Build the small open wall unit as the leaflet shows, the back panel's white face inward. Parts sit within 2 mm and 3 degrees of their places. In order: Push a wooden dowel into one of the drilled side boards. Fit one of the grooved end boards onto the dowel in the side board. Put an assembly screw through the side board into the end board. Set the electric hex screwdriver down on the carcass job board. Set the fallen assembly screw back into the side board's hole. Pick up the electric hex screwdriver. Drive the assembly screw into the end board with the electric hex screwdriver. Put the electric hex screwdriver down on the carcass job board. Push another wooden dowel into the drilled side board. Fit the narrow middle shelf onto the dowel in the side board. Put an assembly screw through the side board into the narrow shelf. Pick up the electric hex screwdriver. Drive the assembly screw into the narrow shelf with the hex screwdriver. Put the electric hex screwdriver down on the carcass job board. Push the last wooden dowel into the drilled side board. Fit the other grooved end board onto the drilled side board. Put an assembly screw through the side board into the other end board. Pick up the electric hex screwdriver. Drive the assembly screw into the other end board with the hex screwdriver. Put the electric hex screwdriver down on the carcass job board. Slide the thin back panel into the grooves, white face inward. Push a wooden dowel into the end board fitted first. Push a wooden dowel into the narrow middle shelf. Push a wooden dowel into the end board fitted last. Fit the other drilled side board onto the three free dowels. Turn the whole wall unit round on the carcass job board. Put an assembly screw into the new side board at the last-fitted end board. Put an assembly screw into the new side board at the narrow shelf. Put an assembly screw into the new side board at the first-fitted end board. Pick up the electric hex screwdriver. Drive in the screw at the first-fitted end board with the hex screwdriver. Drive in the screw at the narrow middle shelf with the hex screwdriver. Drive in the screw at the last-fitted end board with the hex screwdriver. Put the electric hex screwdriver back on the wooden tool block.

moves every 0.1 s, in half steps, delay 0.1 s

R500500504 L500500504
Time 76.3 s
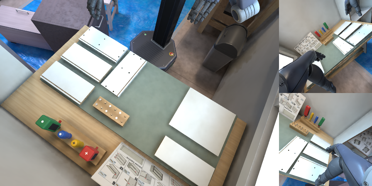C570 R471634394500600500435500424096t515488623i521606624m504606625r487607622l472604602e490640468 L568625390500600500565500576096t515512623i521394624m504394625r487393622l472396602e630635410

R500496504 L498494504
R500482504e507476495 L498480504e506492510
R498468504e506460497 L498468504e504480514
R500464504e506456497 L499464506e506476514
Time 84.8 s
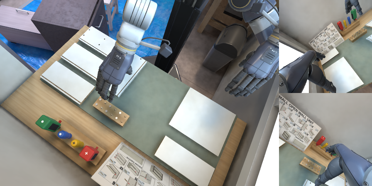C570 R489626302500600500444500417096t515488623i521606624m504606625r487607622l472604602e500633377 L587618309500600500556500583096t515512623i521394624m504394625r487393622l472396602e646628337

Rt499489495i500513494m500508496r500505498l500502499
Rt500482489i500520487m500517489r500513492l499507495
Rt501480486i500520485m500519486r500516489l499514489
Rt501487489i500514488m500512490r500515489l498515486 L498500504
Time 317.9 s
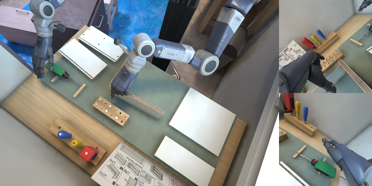C570 R408677350518598490451500413029t562599577i526639602m504647608r483638604l461620589e441628452 L488669316500600499564501577070t515512623i515399625m506457574r490460566l479461560e576648343

Rt497488509i492466523m500466516r501480513l500496503
Rt490473513i491434528m500416505r503434514l505462518
Rt478461508i495420514m502409469r506408481l514426502
Rt467456495i499446502m503441453r506431453l515429473
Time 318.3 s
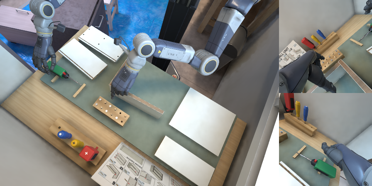C570 R408677350518598490451500413000t547576589i516577629m504563612r486569615l472580603e441628452 L488669316500600499564501577070t515512623i515399625m506457574r490460566l479461560e576648343

Rt476470493i500476497m502480466r503471452l505459459
Rm500496489r501495476l504490474
Ri500498499m500499494r500499492l503499489
Rt497497498i500498499l502500495
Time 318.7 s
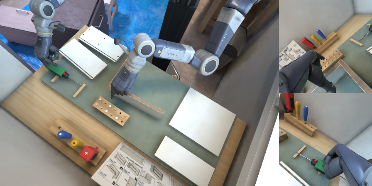C570 R408677350518598490451500413000t523546582i517552626m506544577r490540567l476538563e441628452 L488669316500600499564501577070t515512623i515399625m506457574r490460566l479461560e576648343

Ri501496499
R501500503502500496500i501496499 L495500497500502500500t500487501i500507500
R507500504504502493500 L491500486500508500500t500484500i500511500
R515500506507506488500 L485500472500516500500t500486498i500510499
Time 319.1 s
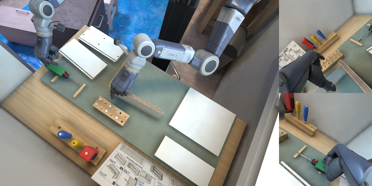C570 R409677350521597491451502413000t521544580i518548624m506544574r490540566l478539560e440628451 L487669315500600499566501575055t516501624i515406626m506457574r490460566l479461560e576647342

R525500509510510481500 L477498454500524500500t500490493i500510489
R531498510511512474500 L473498440501532498500t500488485i501512482
R535498511513512471500 L468500436501536498500t500490486i501510485e498462465
R536498512515512472500 L469508439502532501500t501489490i501510493
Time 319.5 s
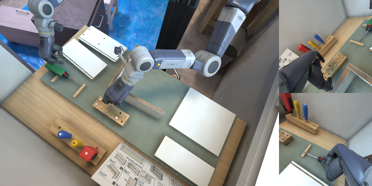C570 R417676352537593497445519419000t521544580i518547624m506544574r490540566l478539560e439626450 L482669302501600499581499559031t516485610i516422609m506457574r490460566l479461560e574640336

R536498512516514470500 L474524446501528503500t501490496i501511499
R538498513516514470500 L479548462499522502500t501490499i501511500
R539500512515514472500e491488484 L487572477499514502500t501492500i501505500
R539500512513514471500e491488484 L492576489499508502500t500500499i500502499l500500499
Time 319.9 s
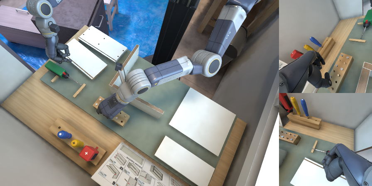C570 R427675355557582502443541428000t521544580i518547624m506544574r490540566l478539560e438625448 L478679292500600500590500544014t517474607i517434608m506457574r490460566l479461560e570636335

R538500513514512469500 L496562495500504500500t500498498i501507497m500500498r500500498l500500498
R538500513516512470500 L496540498500502500500t500500499i500502500m500499500r499500500l500500499
R539500512515514472500 L497518501t500497501m500500501
R544504512512516473500 Lt500496499i500503499m500500501r499500500
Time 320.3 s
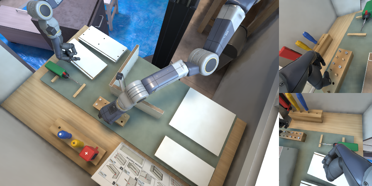C570 R436674357574567504448561440000t521544580i518547624m506544574r490540566l478539560e437625447 L477688291500600500591500542011t517472606i518436608m506456574r490460566l478461559e569637337

R550510513510520476500 Lt501490496i502510495m500500497r500500497l500499498
R557516512511524483500 Lt501500500i500499500m500499500r501500500l500500501
R565522509509528487500e518520521 Lt500503502m500500501
R570528510507532490500e522522527 Lr500500502l501500501
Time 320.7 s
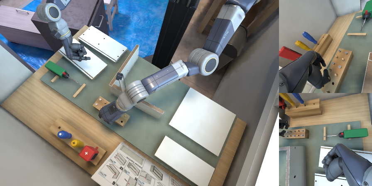C570 R450677359583556494448573455000t521544580i518547624m506544574r490540566l478539560e441629452 L477688291500600500591500542007t518469606i518438607m506456574r490460565l478461559e569637337

R572530509508534493500 Ll501500500
R574528510508534493500
R574528510506534492500
R575530508506534492500
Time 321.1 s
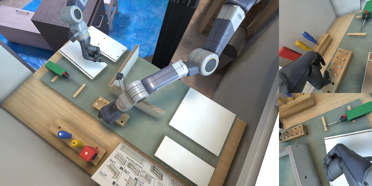C570 R467683360582552476443578474000t521544580i518547624m506544574r490540566l478539560e449636460 L477688291500600500591500542010t517471607i518436607m506457574r490460566l479461559e569637337

R575530508508532493500e529528509
R570532505505528494500e524526501
R561538500505522496500
R547540497505516496500
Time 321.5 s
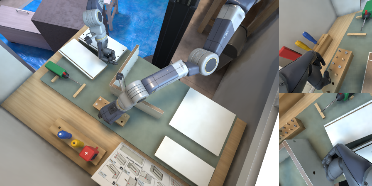C570 R482690360577550461442581491000t521544580i518547624m506544574r490540566l478539560e456642463 L477688291500600500591500542010t517471607i518436607m506457574r490460566l479461559e569637337

R530534495e504516480
R515522497e491504479
R504512502500500500500e491502484
hold
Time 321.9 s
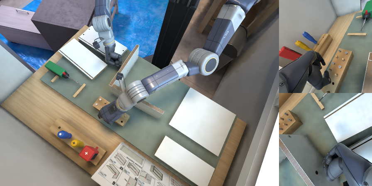C570 R487694358576550459443582493000t521544580i518547624m506544574r490540566l478539560e457643462 L477688291500600500591500542010t517471607i518436607m506457574r490460566l479461559e569637337

hold
hold
L500512504
L500524504
L500530504
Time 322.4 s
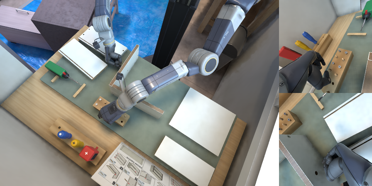C570 R487694359576550458443582494000t521544580i518547624m506544574r490540566l478539560e457643462 L477689291500600500591500542010t517471607i518436607m506457574r490460566l479461559e569638338

L500528504
L501522503
L499514502
L498508504
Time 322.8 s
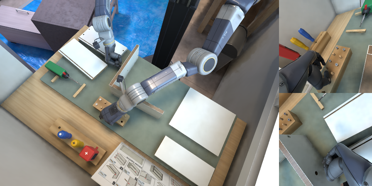C570 R487694359576550459443582493000t521544580i518547624m506544574r490540566l478539560e457643462 L477694291500600500591500542010t517471607i518436607m506457574r490460566l479461559e568639338

hold
hold
hold
Lt500495500i500504501
hold
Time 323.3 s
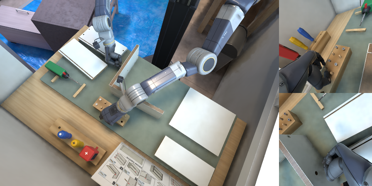C570 R487694359576550459443582493000t521544580i518547624m506544574r490540566l478539560e457643462 L477695291500600500591500542008t517470607i518436608m506457574r490460566l479461559e568639339

Li500505500
Lt500498500i501506500
Li501506500
Lt500498500i501505500
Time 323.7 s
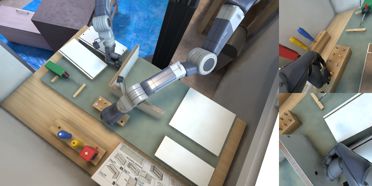C570 R487694359576550459443582493000t521544580i518547624m506544574r490540566l478539560e457643462 L477695291500600500591500542000t517465607i519443609m506457574r490460566l479461559e568639339

Li500506499
Lt500501499i500502499
Lt501499498i501503498m500500498r500500498l500500499
Lt501497497i501503497m500500497r500500497l500500497
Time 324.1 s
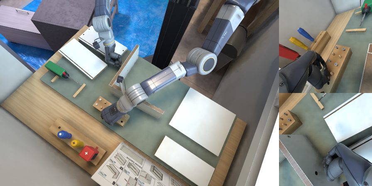C570 R487694359576550459443582493000t521544580i518547624m506544574r490540566l478539560e457643462 L477695291500600500591500542000t517466607i519445609m506457574r490460566l479461559e568639339

Lt501495498i501504498m500500497r500500497
Lt500496499m500500497r500500497l501500497
Lm500500497r500500497
Li500505498m500500497r500500497l501499498
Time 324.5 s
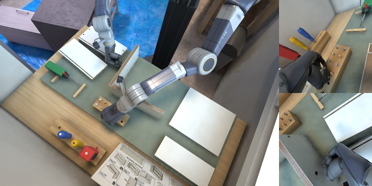C570 R487694359576550459443582493000t521544580i518547624m506544574r490540566l478539560e457643462 L477695291500600500591500542000t517464606i519445608m506457569r490460561l479461556e568639339

Lm500500497r500500497l500499498
Lm500500497r500499498l500499498
L499496502
L499492502
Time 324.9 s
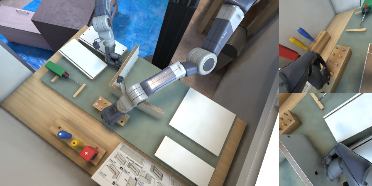C570 R487694359576550459443582493000t521544580i518547624m506544574r490540566l478539560e457643462 L477695291500600500591500542000t517464606i519445609m506457566r490460559l479460553e568639339

L500486504i501505497m500499499r500499499l500499499
L500482504
L501478503
L502468501
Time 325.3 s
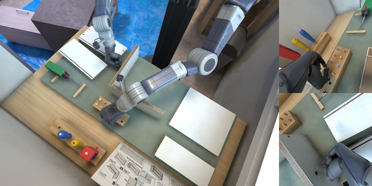C570 R487694359576550459443582493000t521544580i518547624m506544574r490540566l478539560e457643462 L477691291500600500591500542000t517465606i519446608m506456565r490459558l478459552e569638338

L502458501502496501500
L504444500508492502500
L510424498515486501500
L515418501518482500500e516476474
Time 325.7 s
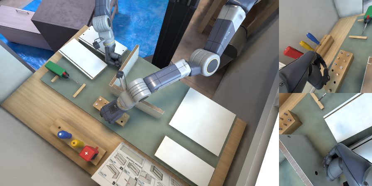C570 R487694359576550459443582493000t521544580i518547624m506544574r490540566l478539560e457643462 L479678291499600506588498548000t517465606i519446608m506456565r490459558l478459552e570636335

L521426511520478501500
L525444525521476502500
L528468542526474502500
L528486553526474502500
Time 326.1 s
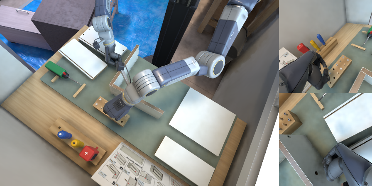C570 R487694359576550459443582493000t521544580i518547624m506544574r490540566l478539560e457643462 L484665296494597522578491562000t517465606i519446608m506456565r490459558l478458552e574636333

L530494559526474502500
L531498561526474502500
L531498561526474502500
L531498561526472502500
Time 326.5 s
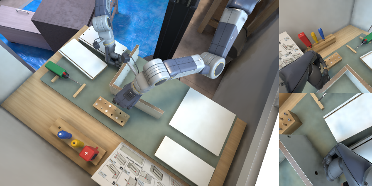C570 R487694359576550459443582493000t521544580i518547624m506544574r490540566l478539560e457643462 L490663308486592536566481573000t517465606i519446608m506456565r490459558l478458552e579642336

L533500562526474502500
L533500562527474501500
L533500562527474501500e533534528
L530500563526474502500
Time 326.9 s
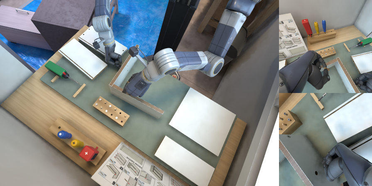C570 R487694359576550459443582493000t521544580i518547624m506544574r490540566l478539560e457643462 L498662324473582551548466581000t517465606i519446608m506456565r490459558l478458552e585653345

L530500563526474502500
L531500561526474502500
L529502561524474501500
L525510552524474501500
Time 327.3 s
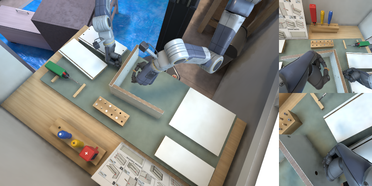C570 R487694359576550459443582493000t521544580i518547624m506544574r490540566l478539560e457643462 L504661337459570558532451581000t517465606i519446608m506456565r490459558l478458552e590660354

L518520539526474502500
L511528526526474502500
L506536514526474502500
L502540510526474502500
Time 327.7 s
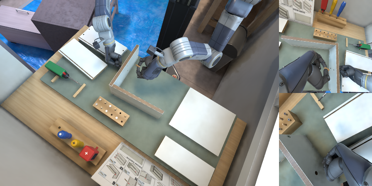C570 R487694359576550459443582493000t521544580i518547624m506544574r490540566l478539560e457643462 L507666343445557561517436575000t517465606i519446608m506456565r490459558l478458552e594665365

L500542509523474503500
L502542510523474503500
L503542511526474502500
L502540510526472502500
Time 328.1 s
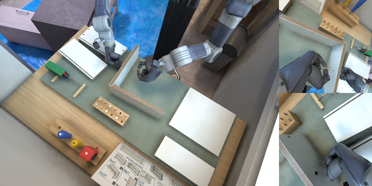C570 R487694359576550459443582493000t521544580i518547624m506544574r490540566l478539560e457643462 L507674344433545559506424565000t517465606i519446608m506456565r490459558l478458552e597668372

L502540510523472503500
L501542512523474503500
L501546512521476502500
L494552515518480500500
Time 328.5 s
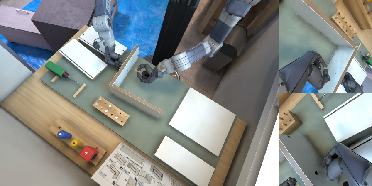C570 R487694359576550459443582493000t521544580i518547624m506544574r490540566l478539560e457643462 L507684346420532550496412548000t517465606i519446608m506456565r490459558l478458552e602670384

L484560518513484500500
L478556520508492502500
L475544521
L478528516
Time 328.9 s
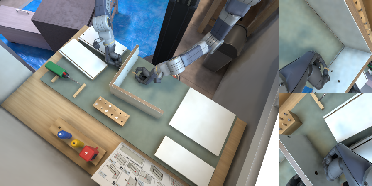C570 R487694359576550459443582493000t521544580i518547624m506544574r490540566l478539560e457643462 L504694349416527547493409541000t517465606i519446608m506456565r490459558l478458552e603670388

L484512509498498499500
L489502508
hold
hold
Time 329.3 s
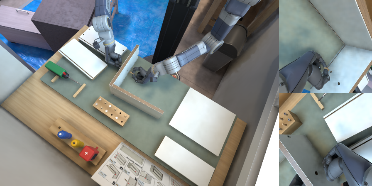C570 R487694359576550459443582493000t521544580i518547624m506544574r490540566l478539560e457643462 L501696351415528546493409542000t517465606i519446608m506456565r490459558l478458552e603670387

hold
R500502500 L495500506500496500500
R503504499 L491498509499494502500
R504504502 L490498511499494502500
R504504502 L490500511
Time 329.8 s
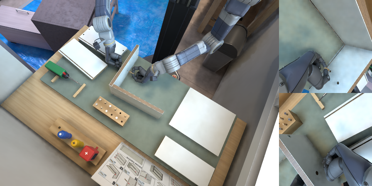C570 R488695358576550459443582493000t521544580i518547624m506544574r490540566l478539560e457644461 L500696351414527543492409542000t517465606i519446608m506456565r490459558l478458552e603670388

L494502508500498500500
hold
hold
R499502502 L496500503
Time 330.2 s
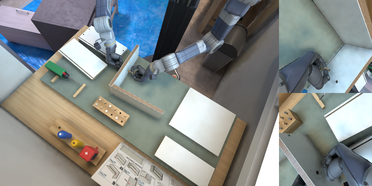C570 R488695358576550459443582493000t521544580i518547624m506544574r490540566l478539560e457644461 L499696352413527542492409542000t517465606i519446608m506456565r490459558l478458552e603670388

hold
R499502502 L493502505
R501502503 L492502507
L492504507
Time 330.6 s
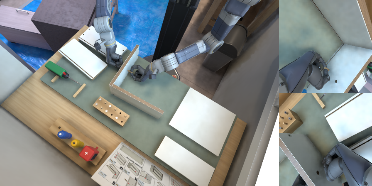C570 R488695358576550459443582494000t521544580i518547624m506544574r490540566l478539560e457644461 L498696353413527542492409541000t517465606i519446608m506456565r490459558l478458552e603670387

L492504507499500502500
L493506505501500503500
L493508505
L495508504
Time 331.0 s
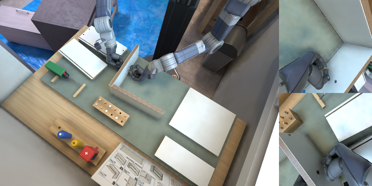C570 R489695358576550459443582493000t521544580i518547624m506544574r490540566l478539560e457644461 L496697353413525542493409541000t517465606i519446608m506456565r490459558l478458552e603670387

L496506503
L496506503500500500500t501498500r499499499
hold
hold
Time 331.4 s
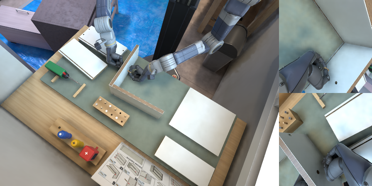C570 R489695358576550459443582493000t521544580i518547624m506544574r490540566l478539560e457644461 L496698353413525542493409541000t517465606i519446609m506456565r490458557l478458552e603670387

Li501505496
Lt500497499
hold
L495502504
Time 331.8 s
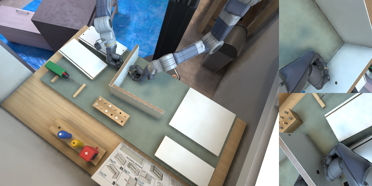C570 R489695358576550459443582493000t521544580i518547624m506544574r490540566l478539560e457644461 L496698353413526542493409541000t517465606i519446608m506456565r490458557l478458552e603670387

hold
L493500505
L492500507
Ri499501500
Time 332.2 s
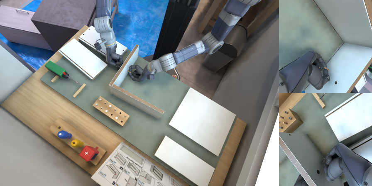C570 R488695358576550459443582494000t521544580i518547624m506544574r490540566l478539560e457644461 L496697354413526542493409541000t517465606i519446608m506456565r490458557l478458552e603670387

R499502502
Ri499502501
Ri499503501
Ri500501500 Lt501497499
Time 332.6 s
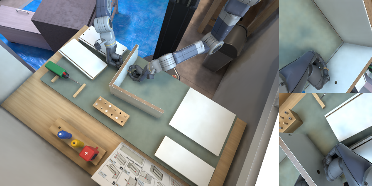C570 R488695358576550459443582494000t521544580i517550625m506544574r490540566l478539560e457644461 L496697354413526542493409541000t517465606i519446608m506456565r490458557l478458552e603670387

Ri500497499 L495500504t501495498i501508496m500500499
Ri500499500 L495500506t501494497l500500499
L492500507i502508495r500499499
L492500507m500499499
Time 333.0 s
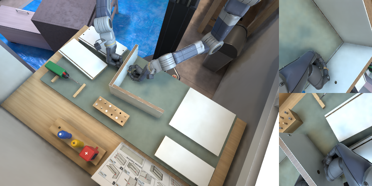C570 R488695358576550458443582494000t521544580i517549625m506544574r490540566l478539560e457644461 L495697354413525542493409541000t517464606i519446608m506456564r490458557l478458552e602670386

Lt501495498
Ri500498499
hold
Ri500497499
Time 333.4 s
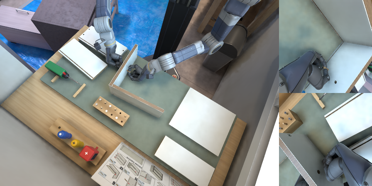C570 R488695358576550458443582494000t521544580i517549625m506544574r490540566l478539560e457644461 L495697354413525542493409541000t517464605i520446608m506455563r490457556l478458551e602670386

Ri499500500
Ri500499500
Ri500497499 Lt501495499r500500499
Lt501498499i500503498
